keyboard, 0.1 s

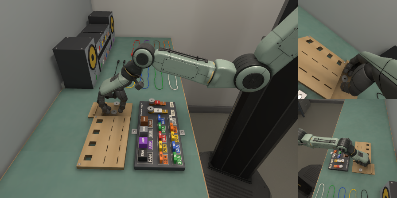R -134 486 525, 0 100 -1, -100 0 2, 30, tips 20 31 149, 31 81 150, 8 81 150, -13 48 79. Base. Camera 525, 1 63 77, 100 -2 0

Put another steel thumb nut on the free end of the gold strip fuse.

> f4 x1 index 0 -2 0
